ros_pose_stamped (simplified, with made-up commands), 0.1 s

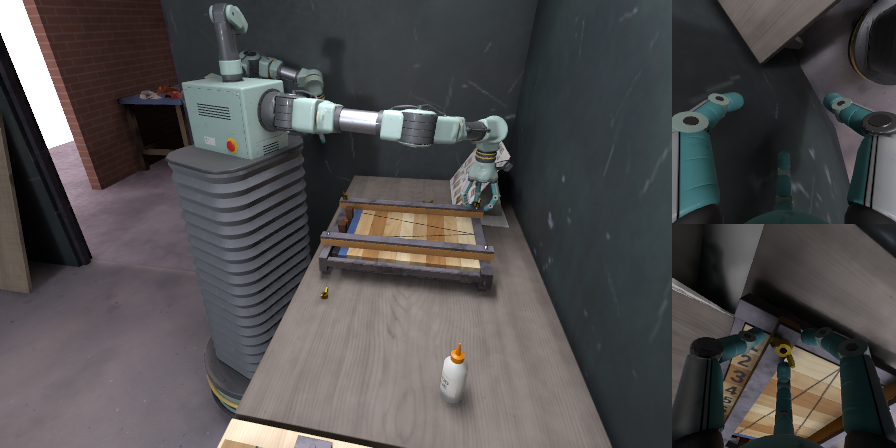R 366 -700 128, 1 1 -100, -94 -34 -1, 47, tips 0 -33 146, 26 16 147, -27 15 146. L 547 33 220, 23 -8 -97, -93 -31 -20, 100, tips 0 58 147, 51 -29 146, -50 -29 147. Base. Camera -790 -963 663, 71 51 -48, 57 -82 -3
right_pose: {position: {x: 0.3662, y: -0.7002, z: 0.1283}, orientation: {x: -0.817, y: 0.576, z: -0.002, w: 0.008}}
right_gripper: {position: 0.0470}
right_thumb: {thumb_x: 0.0000, thumb_y: -0.0334, thumb_z: 0.1462}
right_index: {index_x: 0.0261, index_y: 0.0156, index_z: 0.1466}
right_middle: {middle_x: -0.0267, middle_y: 0.0152, middle_z: 0.1463}
left_pose: {position: {x: 0.5471, y: 0.0332, z: 0.2204}, orientation: {x: -0.800, y: 0.588, z: -0.117, w: 0.037}}
left_gripper: {position: 0.0999}
left_thumb: {thumb_x: 0.0000, thumb_y: 0.0575, thumb_z: 0.1466}
left_index: {index_x: 0.0507, index_y: -0.0292, index_z: 0.1465}
left_middle: {middle_x: -0.0500, middle_y: -0.0290, middle_z: 0.1466}
base: {forward: 0.0000, left: 0.0000, turn_left: 0.000}

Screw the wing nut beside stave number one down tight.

right_pose: {position: {x: 0.3579, y: -0.7014, z: 0.1354}, orientation: {x: -0.817, y: 0.576, z: -0.002, w: 0.004}}
right_gripper: {position: 0.0469}
right_thumb: {thumb_x: 0.0000, thumb_y: -0.0316, thumb_z: 0.1470}
right_index: {index_x: 0.0267, index_y: 0.0158, index_z: 0.1468}
right_middle: {middle_x: -0.0270, middle_y: 0.0154, middle_z: 0.1462}
left_pose: {position: {x: 0.5472, y: 0.0332, z: 0.2204}, orientation: {x: -0.800, y: 0.588, z: -0.117, w: 0.037}}
left_gripper: {position: 0.1001}
left_thumb: {thumb_x: 0.0000, thumb_y: 0.0577, thumb_z: 0.1462}
left_index: {index_x: 0.0509, index_y: -0.0291, index_z: 0.1462}
left_middle: {middle_x: -0.0506, middle_y: -0.0291, middle_z: 0.1465}
base: {forward: -0.0001, left: 0.0000, turn_left: 0.000}
